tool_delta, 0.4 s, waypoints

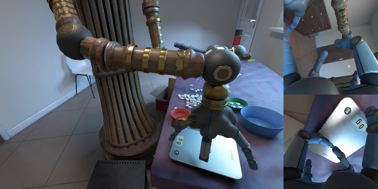R 180 392 304, 3 100 0, 52 -2 85, 18, tips 0 -18 163, 120 0 175, 0 20 163, -122 0 174. L 197 175 517, -86 -1 -51, 26 -87 -42, 36, tips 0 28 179, 146 0 158, 0 -27 178, -144 0 160. Camera 446, -4 48 88, 100 9 0

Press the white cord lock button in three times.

R509503466479476495485t500504497i496500501m500494495r506500502 L525495520500501500501t500499499i500500500m500500500r497500497
